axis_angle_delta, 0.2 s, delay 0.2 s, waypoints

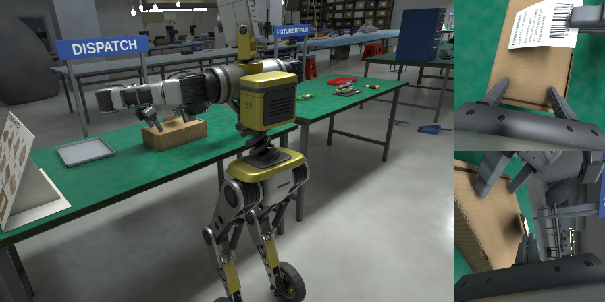R 495 84 152, 93 13 -35, 34 5 94, 0. L 519 191 99, 8 -42 -91, -99 -14 -2, 79. Base. Camera -812 664 552, 77 -50 -40, -56 -82 -4

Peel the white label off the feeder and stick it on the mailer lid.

right position: 0.2 0.0 -0.1; rotation: 0.01 0.06 1.00 0.7
left position: 0.0 0.0 -0.7; rotation: 0.12 0.99 -0.05 1.1; gripper: 7.9
base: 0.0 0.0 0.0
